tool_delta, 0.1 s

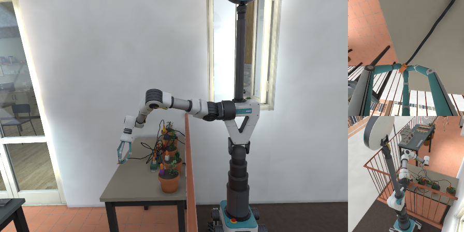R -409 672 1290, -23 90 -36, 77 -5 -63, 6, tips 0 -20 197, 3 2 199, -4 2 199. Base. Camera 746, -2 27 96, 100 6 0

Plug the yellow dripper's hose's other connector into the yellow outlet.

R506484435505518508540t500527490i462478475m539477475 B500500500
